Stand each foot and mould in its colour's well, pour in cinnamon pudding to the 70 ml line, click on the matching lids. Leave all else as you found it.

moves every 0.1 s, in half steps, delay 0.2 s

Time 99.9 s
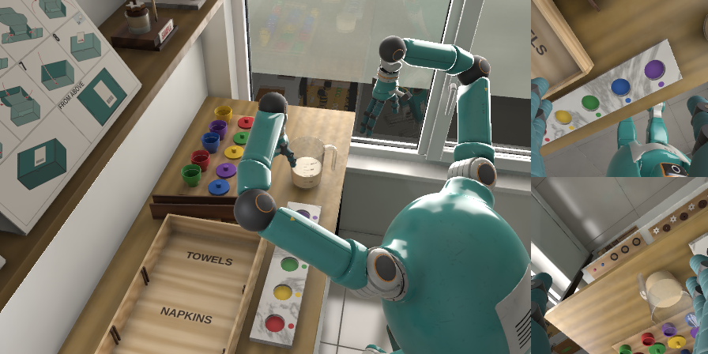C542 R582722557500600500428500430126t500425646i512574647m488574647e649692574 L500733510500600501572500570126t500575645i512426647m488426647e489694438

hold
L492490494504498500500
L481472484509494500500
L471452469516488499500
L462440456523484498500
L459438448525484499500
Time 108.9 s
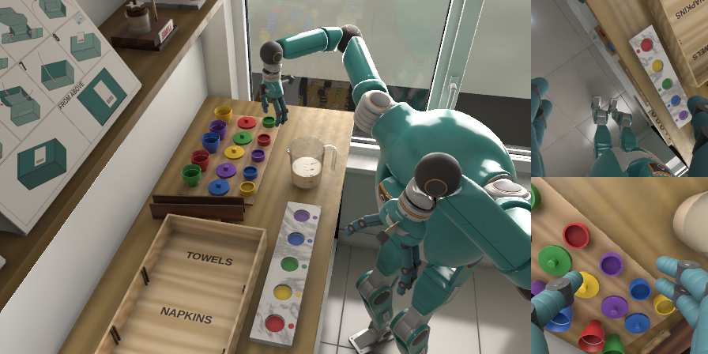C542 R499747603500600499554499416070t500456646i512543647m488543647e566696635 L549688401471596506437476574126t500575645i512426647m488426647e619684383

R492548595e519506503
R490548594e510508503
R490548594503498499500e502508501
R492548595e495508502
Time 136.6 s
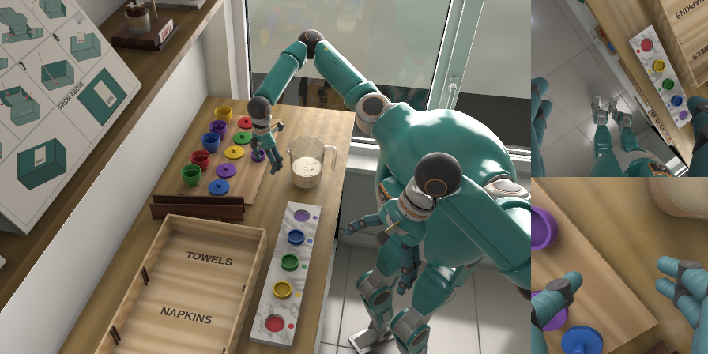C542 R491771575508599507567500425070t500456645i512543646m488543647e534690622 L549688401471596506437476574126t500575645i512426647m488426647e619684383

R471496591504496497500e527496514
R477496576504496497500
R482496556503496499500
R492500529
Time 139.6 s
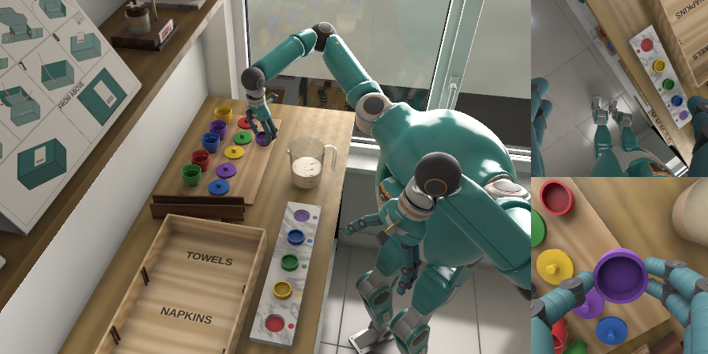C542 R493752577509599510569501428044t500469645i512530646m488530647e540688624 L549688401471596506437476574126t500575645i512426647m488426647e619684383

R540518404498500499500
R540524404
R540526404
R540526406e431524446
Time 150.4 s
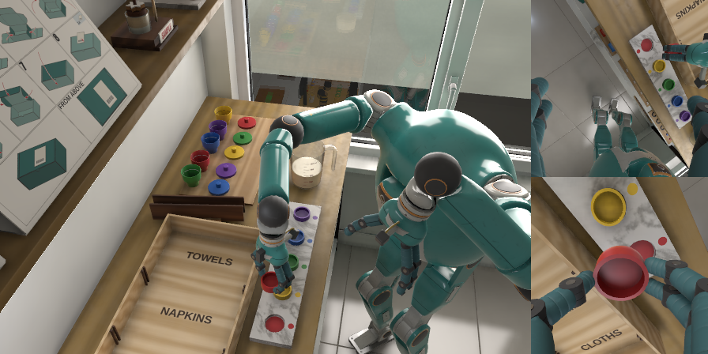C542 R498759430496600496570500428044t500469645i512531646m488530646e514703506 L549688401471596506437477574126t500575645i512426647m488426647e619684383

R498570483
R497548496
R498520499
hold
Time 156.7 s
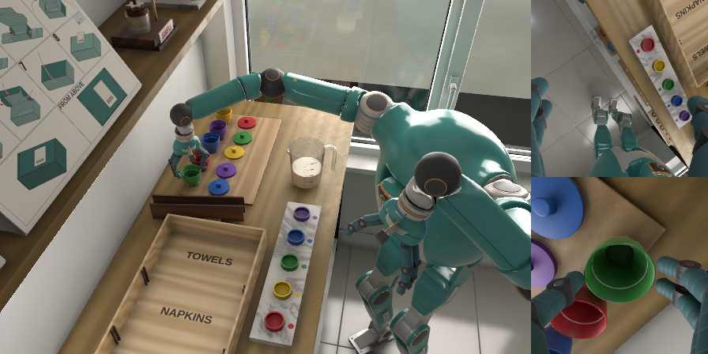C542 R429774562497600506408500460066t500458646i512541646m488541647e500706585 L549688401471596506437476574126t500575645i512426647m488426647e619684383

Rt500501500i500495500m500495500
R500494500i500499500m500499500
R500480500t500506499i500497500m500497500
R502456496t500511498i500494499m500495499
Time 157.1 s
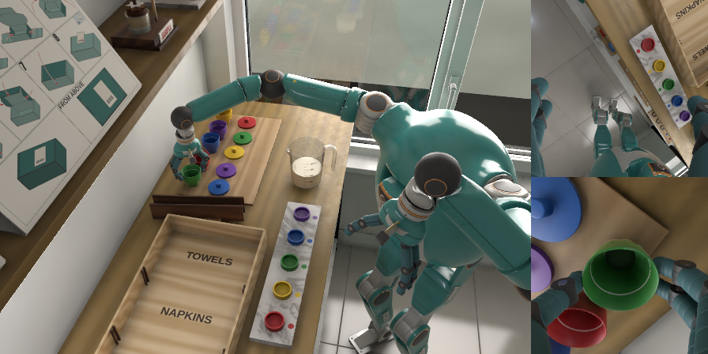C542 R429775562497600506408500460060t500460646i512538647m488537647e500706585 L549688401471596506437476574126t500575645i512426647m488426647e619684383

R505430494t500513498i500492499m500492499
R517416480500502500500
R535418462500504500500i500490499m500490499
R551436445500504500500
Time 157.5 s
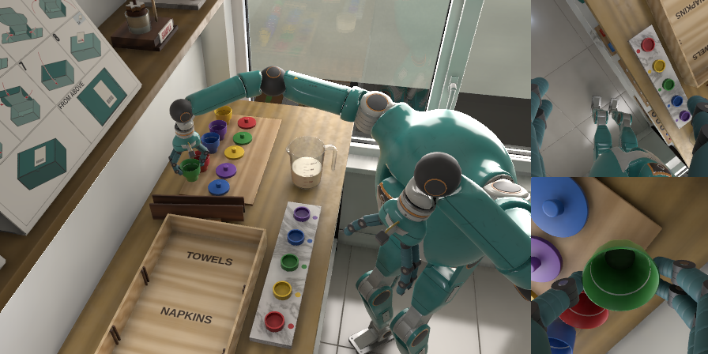C542 R430763561497600506408500460058t500462645i512538646m488537647e501700586 L549688401471596506437476574126t500575645i512426647m488426647e619684383

R562462431500504500500
R570484421500504500500e508478506
R573498419498504499500e504482500
R573502419498506499500e501486494
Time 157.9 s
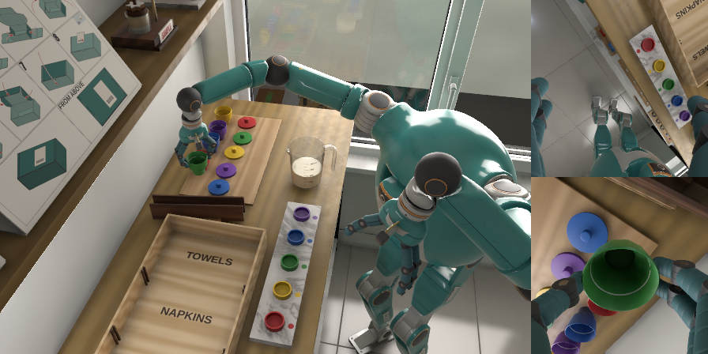C542 R442751548497600507407499463058t500462645i512537647m488537647e504694589 L549688401471596506437476574126t500575645i512426647m488426647e619684383

R572504420
R572504420499504497500
R573502419499504497500
R573504419498504499500
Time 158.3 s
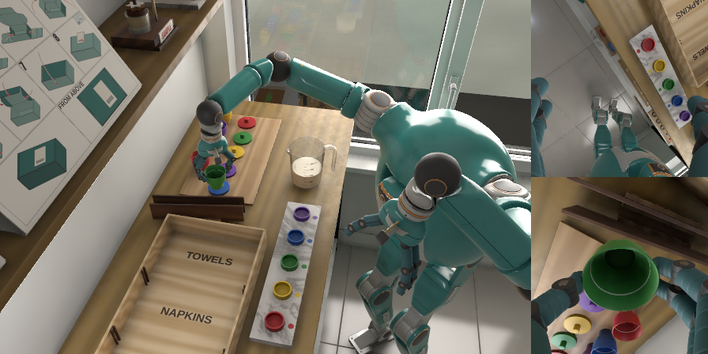C542 R461752528497600507406500467058t500462645i512537647m488536647e504692587 L549689401471596506437476574126t500575645i512426647m488426647e619684383

R573504419498504499500
R572502420500504500500e488492453
R572502420500504500500e489486443
R572504420498504499500e490490441
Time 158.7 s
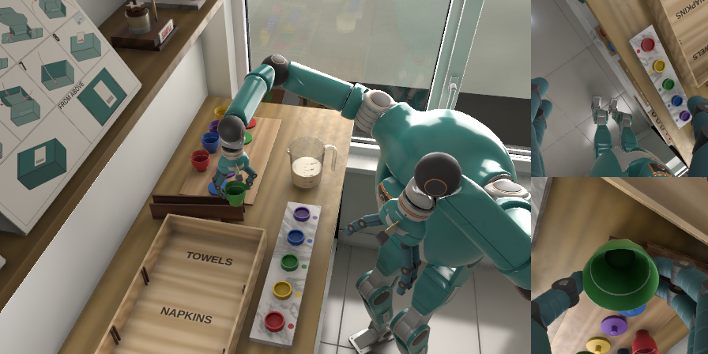C542 R475753512498600507405500469058t500462645i512537647m488536647e501691578 L549688401471596506437476574126t500575645i512426647m488426647e619684383

R573504419498504499500e490496436
R573504419498504499500e494492429
R572504420499504497500
R572512422501504498500
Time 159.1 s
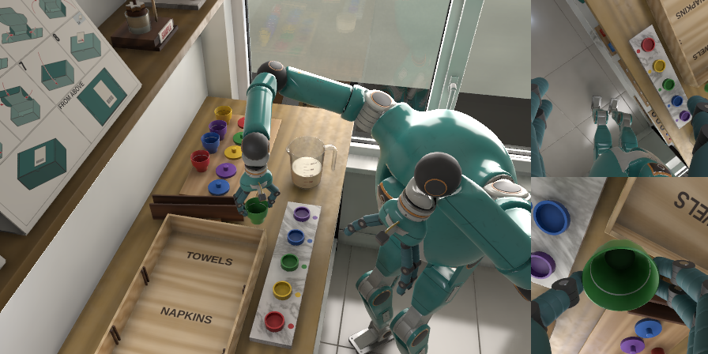C542 R493754493498600507404499472058t500462645i512537647m488536647e499689563 L549688401471596506437477574126t500575645i512426647m488426647e618684383

R567528427500504500500
R553540442497504501500
R532548465
R514538487498502499500
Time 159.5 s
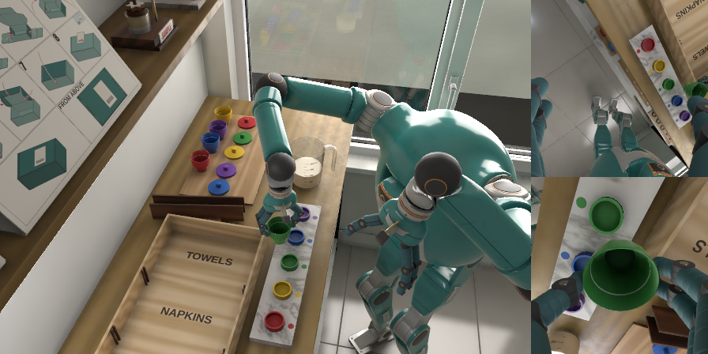C542 R508759477498600507403500476058t500462645i512537647m488536647e499691547 L549689401471596506437476574126t500575645i512426647m488426647e619684383

R504520497
R500504500500500500500
hold
hold
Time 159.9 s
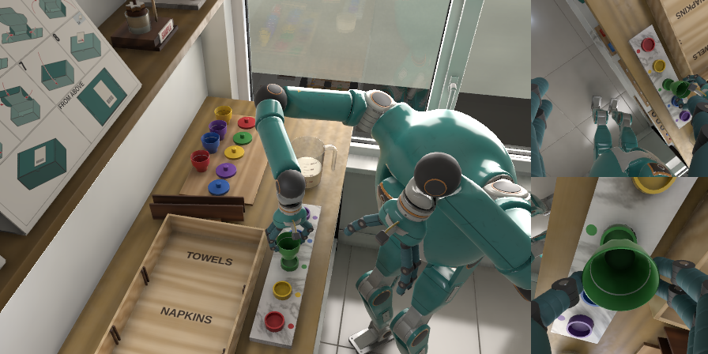C542 R510764475498600507403500476058t500462645i512537647m488536647e499694544 L549688401471596506437476574126t500575645i512426647m488426647e618684383

R503504495
R505510489
R505516491
R502518496
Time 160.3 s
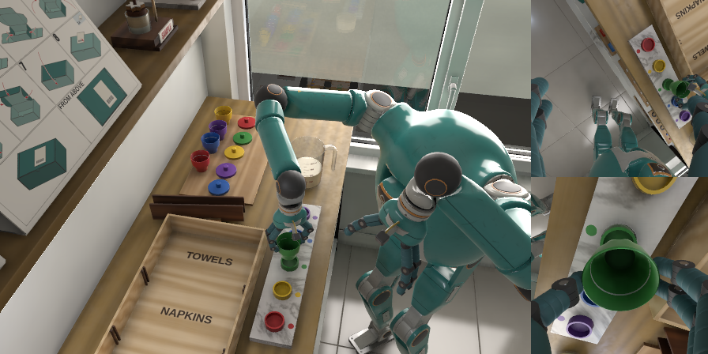C542 R510765474498600507403500476058t500462645i512537647m488536647e499694543 L549688401471596506437476574126t500575645i512426647m488426647e619684383

R500520500
R500522500e499504497
R500522500
R500518500
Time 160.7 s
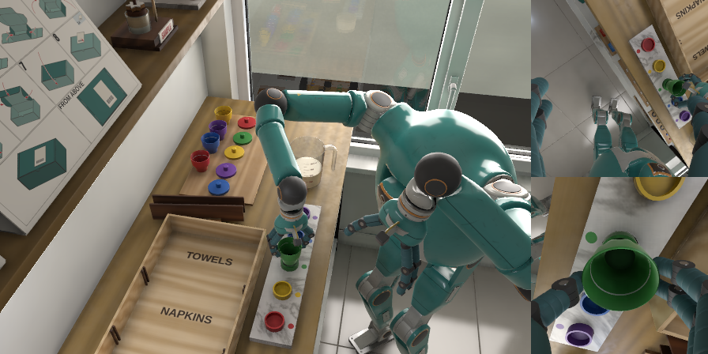C542 R510770474498600507403500477058t500462645i512537647m488536647e498696542 L549688401471596506437476574126t500575645i512426647m488426647e618684383

R500512500
hold
hold
R500498500t500509499i500493499m500493499
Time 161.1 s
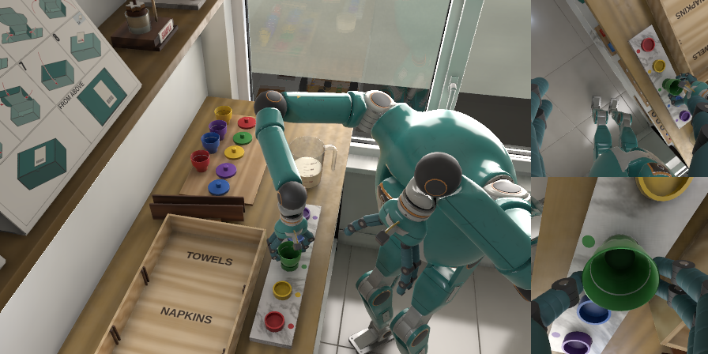C542 R510773474498600507403500476058t500462645i512537647m488536647e498697541 L549688401471596506437476574126t500575645i512426647m488426647e618684383

Rt500503500i500498500m500498500
Rt500499500i500501500m500501500
R500494500t500498500i500502500m500502500
R500480500t500497500i500503500m500503500
R497468505t500496500i500504500m500504500
R485462528500502500500t500492500i500509500m500509500
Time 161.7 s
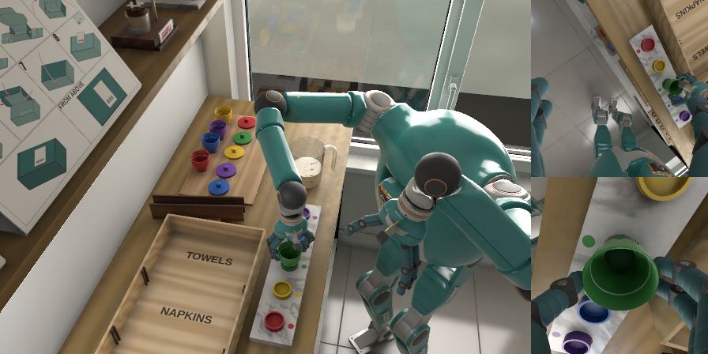C542 R510770474498600507403500476063t500459646i512539647m488539647e498696542 L549688401471596506437476574126t500575645i512426647m488426647e618684383

R471464557500504500500i500507500
R461478576498506499500
R454492589498506499500e502488593
R452500592500508500500
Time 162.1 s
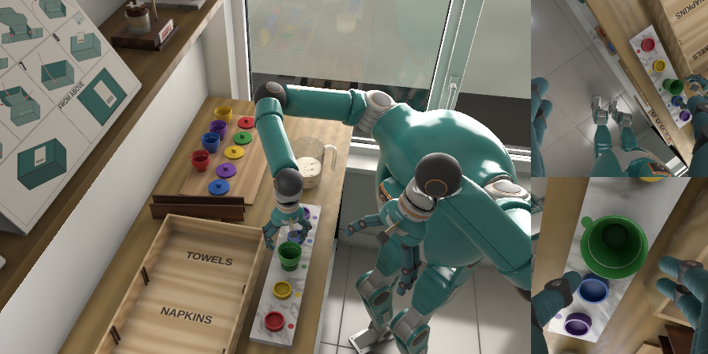C542 R505763484498600506402500479078t500452646i512547647m488547647e498693554 L549688401471596506437476574126t500575645i512426647m488426647e618684383

R453500591500508500500
R454506593500506500500
R454504593500506500500
R452502592500506500500
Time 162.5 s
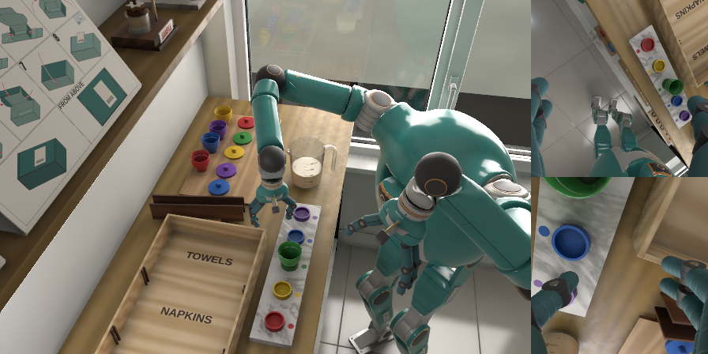C542 R496763502499600505401500484079t500452646i512547647m488547647e500693576 L549689401471596506437476574126t500575645i512426647m488426647e619684383

R453502591500506500500
R452502592500508500500
R454502593500508500500e537496564
R454502593499506502500
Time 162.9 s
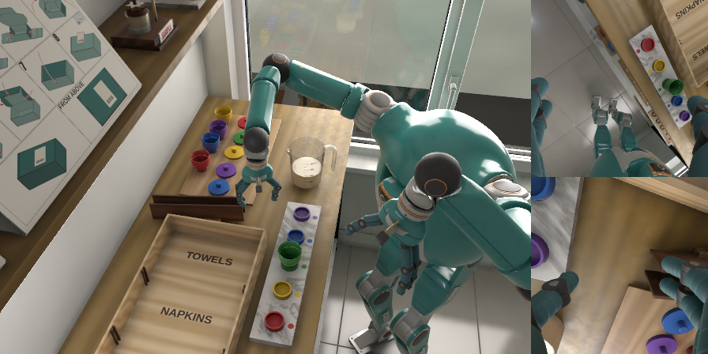C542 R484764525500600504401500490079t500452646i512547647m488547647e506694593 L549688401471596506437476574126t500575645i512426647m488426647e619684383

R453502591499506502500
R452502592500508500500
R452502592500508500500
R454502593500506500500
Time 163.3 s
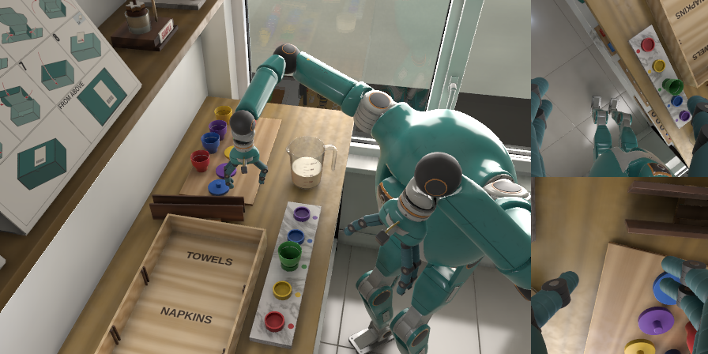C542 R475765543499600503400500494079t500452646i512547647m488547647e514694606 L549688401471596506437476574126t500575645i512426647m488426647e619684383

R455502592500506500500
R455502592500506500500
R453504591500506500500
R453504591499508502500
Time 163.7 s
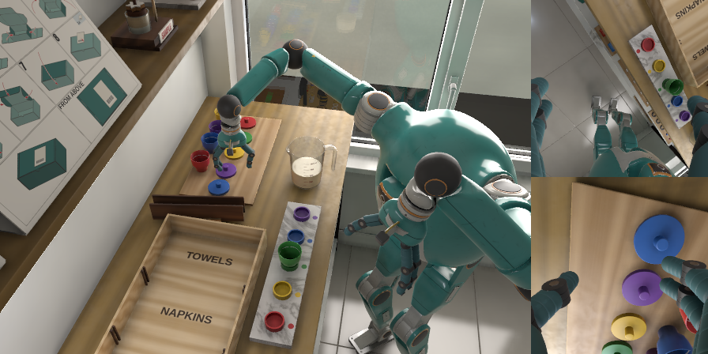C542 R465765563500600502400500499079t500452646i512547647m488547647e520694612 L549688401471596506437476574126t500575645i512426647m488426647e619684383

R455502592499508502500
R455502592500506500500
R454502593500506500500
R455504592500506500500
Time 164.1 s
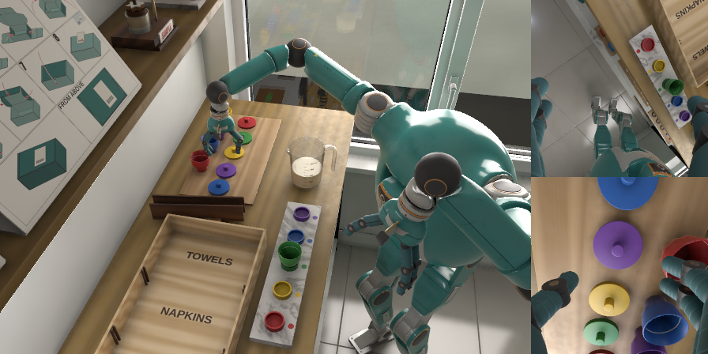C542 R453766586500600501400500505079t500452646i512547647m488547647e521695614 L549688401471596506437476574126t500575645i512426647m488426647e619684383

R456502585500506500500e481506481
R463502573500506500500
R473500553
R487502529502502501500
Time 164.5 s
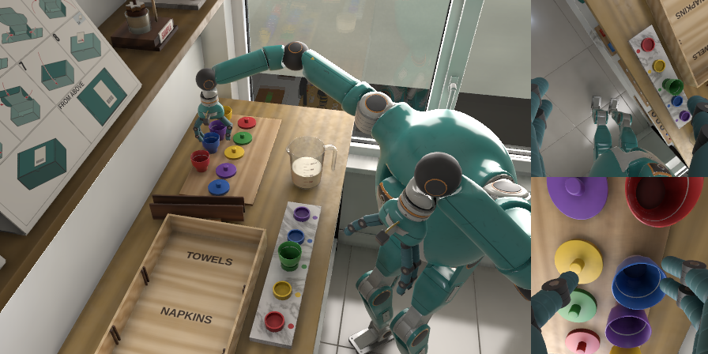C542 R444766605500600500400500510079t500452646i512547647m488547647e517697611 L549688401471596506437476574126t500575645i512426647m488426647e619684383

R495500509
hold
hold
hold
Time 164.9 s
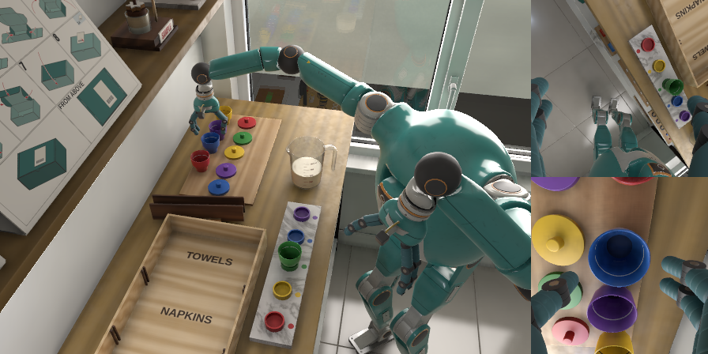C542 R442767608500600500401500510079t500452646i512547647m488547647e516698609 L549688401471596506437476574126t500575645i512426647m488426647e619684383

hold
R500518496t500506500i500495500m500495500
R501536489
R500538491i500495500
R498528495t500504500i500495500m500495500
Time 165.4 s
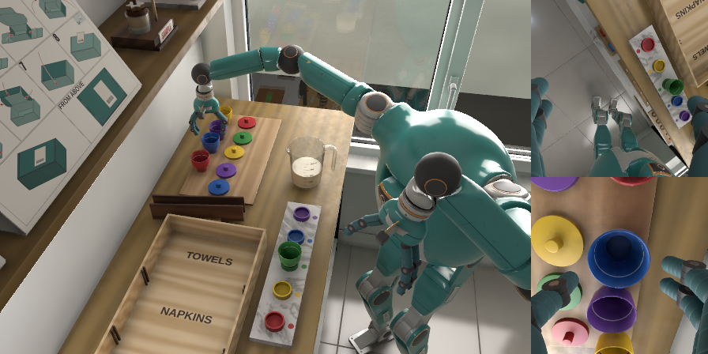C542 R442769608500600500401500511074t500454646i512545647m488545647e516699609 L549688401471596506437476574126t500575645i512426647m488426647e619684383

R499518497t500504500i500495500m500495500
R500510500t500504500i500495500m500495500
Rt500505500i500495500m500495500
R500498500t500500499i500495500m500495500
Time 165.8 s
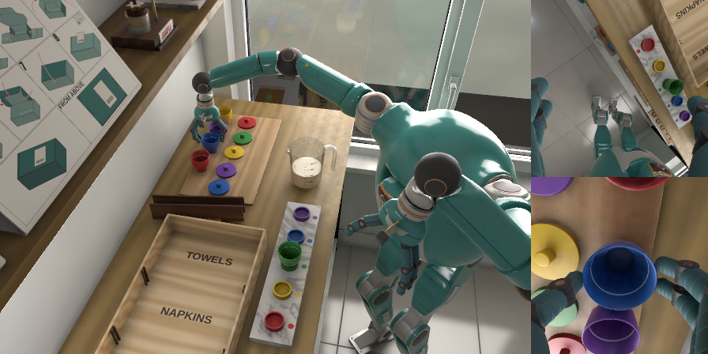C542 R442775607500600500401500511063t500460646i512540647m488540647e515700609 L549688401471596506437476574126t500575645i512426647m488426647e619684383

R500486500t500502500i500498500m500498500
R504472497t500507499i500496499m500496499
R516460477t500513499i500494499m500494499
R531458453t500513498i500493499m500493499
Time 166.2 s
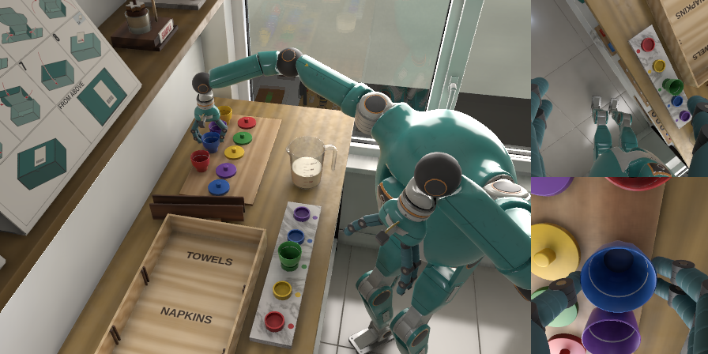C542 R442773607500600500401500511061t500460645i512537647m488537647e516700609 L549688401471596506437476574126t500575645i512426647m488426647e619684383

R545468433i500491499m500491499
R555484420498502499500t500512498m500490499
R557494415i500490499
R558498413
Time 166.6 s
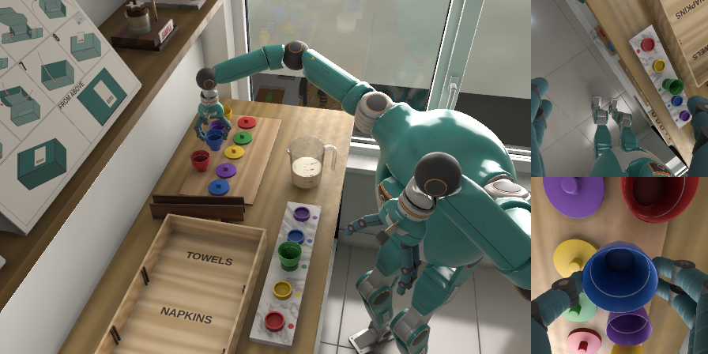C542 R452765593500600500401500511058t500462645i512537646m488537647e522695615 L549688401471596506437476574126t500575645i512426647m488426647e619684383

R558500413
R561500412
R561500412
R560498414
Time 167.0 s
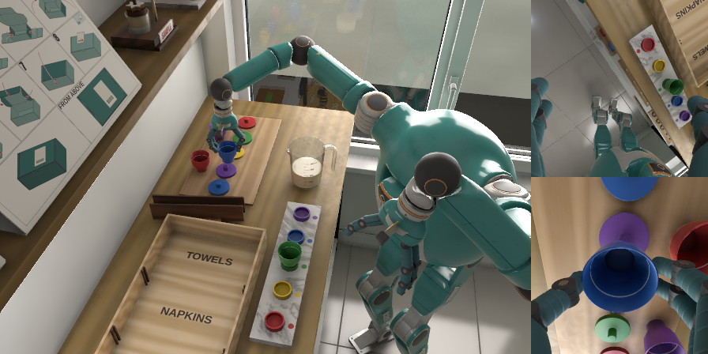C542 R463765576500600500401500511058t500462645i512537647m488537647e525694617 L549688401471596506437476574126t500575645i512426647m488426647e619684383

R558500413498500499500
R558500413
R560498414e477494475
R561498412e472490467
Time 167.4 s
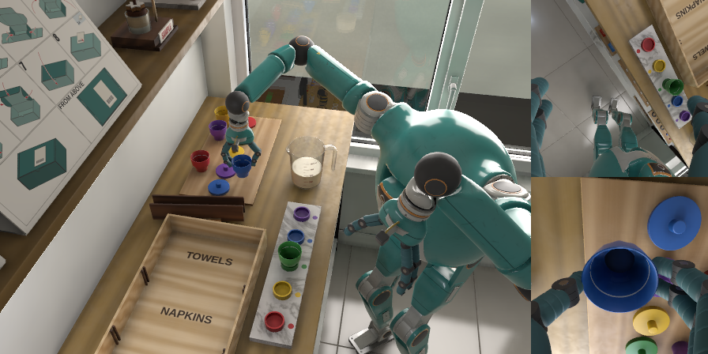C542 R478765555500600500401500511058t500462645i512537647m488537647e522694614 L549688401471596506437476574126t500575645i512426647m488426647e618684383

R559498411
R561500412
R557500415498500499500
R558500413
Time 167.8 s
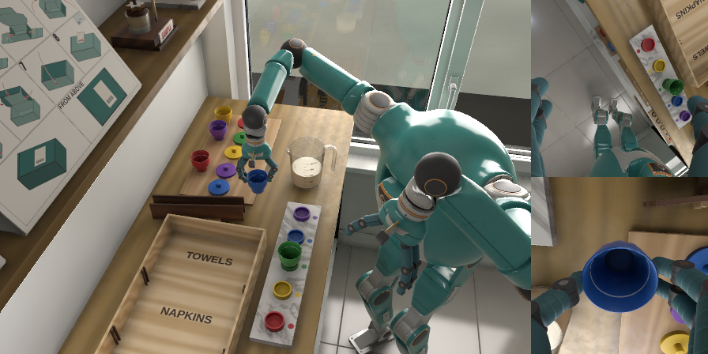C542 R490765538500600501401500511058t500462645i512537647m488537647e514693605 L549688401471596506437476574126t500575645i512426647m488426647e618684383

R560498414
R560498414e461492424
R560500414e464490416
R555500418
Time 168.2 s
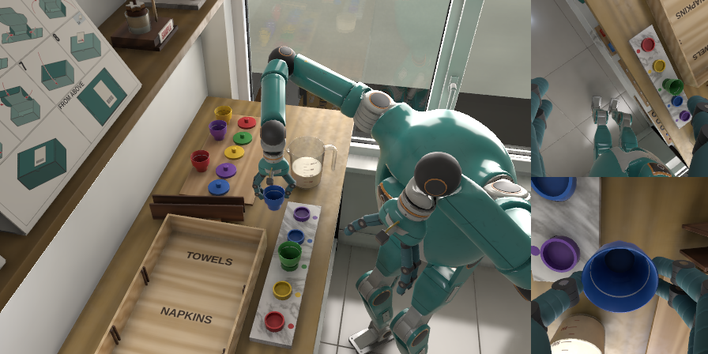C542 R503764519500600500401500511058t500462645i512537647m488537647e505692589 L549688401471596506437477574126t500575645i512426647m488426647e618684383

R546498432
R534498452
R517500475
R504500493
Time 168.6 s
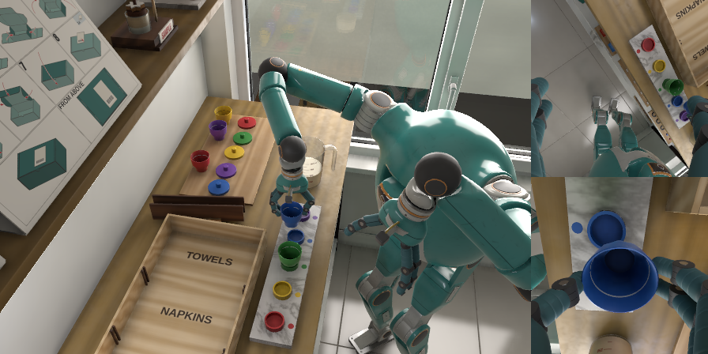C542 R515764503500600501401500511058t500462645i512537647m488537647e500691573 L549688401471596506437476574126t500575645i512426647m488426647e618684383

R500500500498500499500
hold
R501500498
R499506488
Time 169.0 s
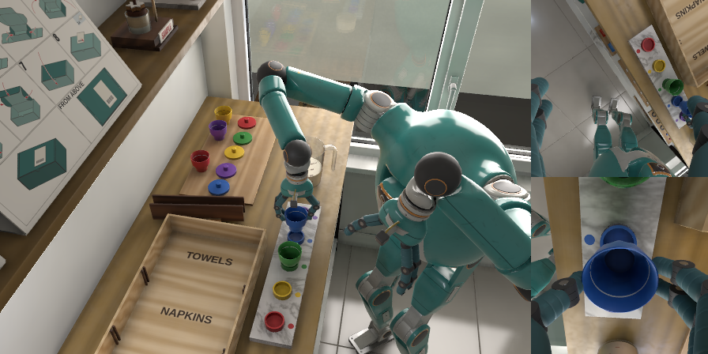C542 R516764501500600500401500511058t500462645i512537647m488537647e500691572 L549688401471596506437476574126t500575645i512426647m488426647e618684383

R498512479499500502500
R499514484
R501516494
R501520498
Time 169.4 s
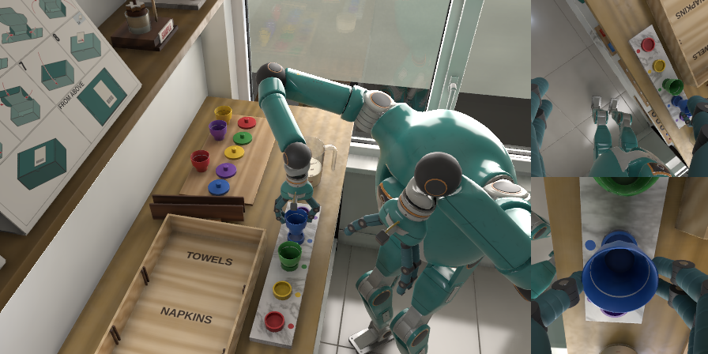C542 R516766498500600500401500511058t500462645i512537647m488537647e499692569 L549688401471596506437476574126t500575645i512426647m488426647e618684383

R500524500
R500524500
R500520500
R500512500
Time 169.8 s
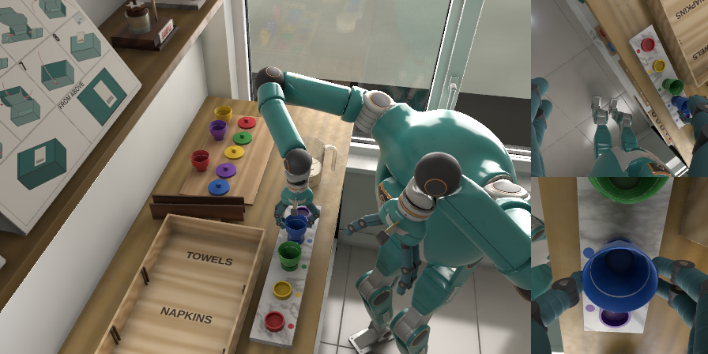C542 R516771497499600499401500511058t500462645i512537647m488537647e498695568 L549688401471596506437476574126t500575645i512426647m488426647e618684383

hold
hold
R500500500t500506499i500495499m500495499
R500498500t500499500i500499500m500499500
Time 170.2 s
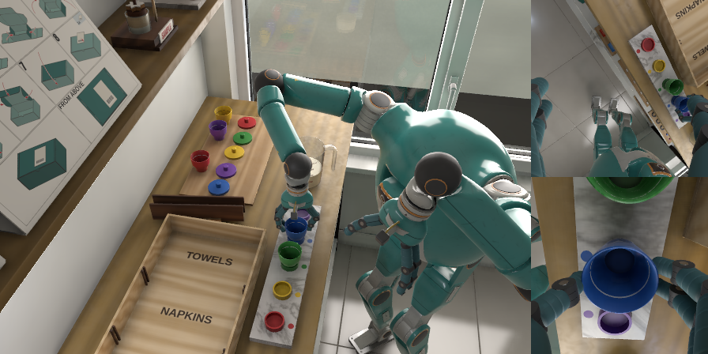C542 R516772497500600500401500511059t500462645i512537646m488538647e498696568 L549688401471596506437476574126t500575645i512426647m488426647e618684383

Rt500499500i500502500m500502500
R500494500t500498500i500503500m500503500
R500482500t500497500i500504500m500504500
R497468505t500492500i500508500m500508500e508478511
R483462529t500492500i500508500m500508500
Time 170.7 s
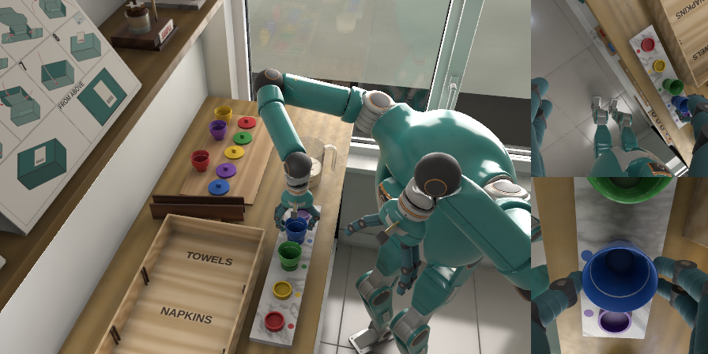C542 R516770497500600499401500511066t500458645i512541647m488541647e498695568 L549688401471596506437476574126t500575645i512426647m488426647e618684383

R468462558503500499500m500505500
R456478581504500500500
R452492590504500500500i500501500m500501500
R450502593505500498500
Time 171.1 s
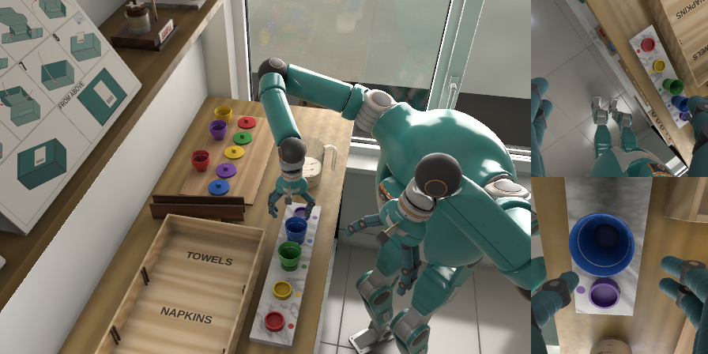C542 R508763511499600501401499511079t500451645i512548647m488547647e502691581 L549689401471596506437476574126t500575645i512426647m488426647e619684383

R449502595507500499500
R450502593506500501500
R449502595506500501500
R450504593504500500500
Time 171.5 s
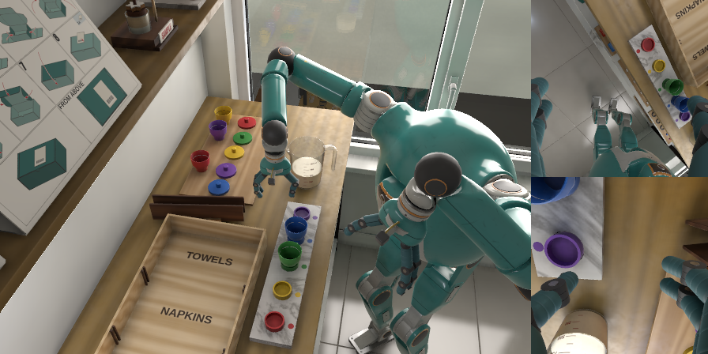C542 R497764532500600505401500511079t500451645i512548647m488547647e510693600 L549688401471596506437476574126t500575645i512426647m488426647e619684383

R450504593505500498500
R450502593507500499500
R450502593506500501500
R451502592504500500500
